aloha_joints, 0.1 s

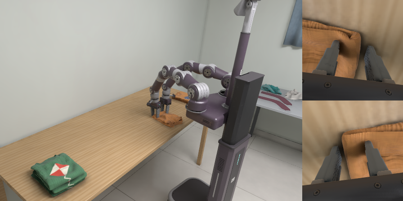R joints -14 76 2 68 7 37 -83, 522 -56 19, -9 6 -99, -100 -1 8, 45. L joints -14 77 1 68 8 38 -82, 522 56 19, -9 -6 -99, 100 1 -9, 47. Torso joints 772. Base. Camera -664 1316 920, 64 -65 -41, -69 -72 7
[-0.242, 1.345, 0.024, 1.190, 0.133, 0.660, -1.424, 0.50, -0.244, 1.333, 0.039, 1.191, 0.129, 0.649, -1.441, 0.47, 0.772, 0.000, 0.000, 0.000]

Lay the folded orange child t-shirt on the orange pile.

[-0.243, 1.348, 0.026, 1.189, 0.133, 0.661, -1.423, 0.47, -0.242, 1.340, 0.038, 1.186, 0.136, 0.659, -1.448, 0.44, 0.771, 0.000, 0.000, 0.000]
